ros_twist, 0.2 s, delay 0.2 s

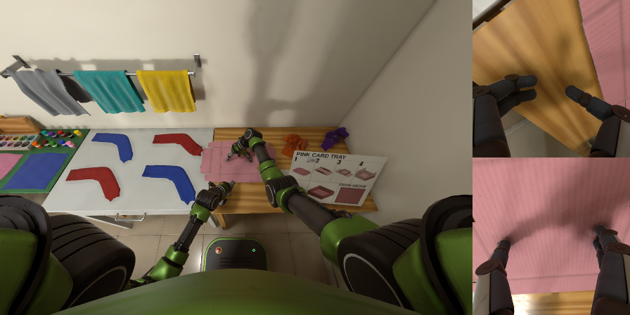R 630 -17 16, 0 0 -100, 1 -100 0, 126, tips 0 -76 145, 12 75 146, -12 75 146. L 396 49 24, 17 -12 -98, 79 -57 21, 39, tips 0 29 129, 12 -27 130, -12 -28 130. Base. Head 0 57. Camera 101 0 869, 54 0 -84, 0 -100 0

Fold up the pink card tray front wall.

right_twist: {linear: {x: -0.035, y: 0.004, z: 0.001}, angular: {x: 0.00, y: 0.00, z: 0.00}}
right_gripper: {position: 0.126}
right_thumb: {thumb_x: 0.000, thumb_y: 0.000, thumb_z: 0.000}
right_index: {index_x: 0.000, index_y: 0.000, index_z: 0.000}
right_middle: {middle_x: 0.000, middle_y: 0.000, middle_z: 0.000}
left_twist: {linear: {x: 0.000, y: 0.000, z: 0.000}, angular: {x: 0.00, y: 0.00, z: 0.00}}
left_gripper: {position: 0.039}
left_thumb: {thumb_x: 0.000, thumb_y: 0.000, thumb_z: 0.000}
left_index: {index_x: 0.000, index_y: 0.000, index_z: 0.000}
left_middle: {middle_x: 0.000, middle_y: 0.000, middle_z: 0.000}
cmd_vel: {linear: {x: 0.000, y: 0.000}, angular: {z: 0.00}}
head: {pan: 0.00, tilt: 0.00}
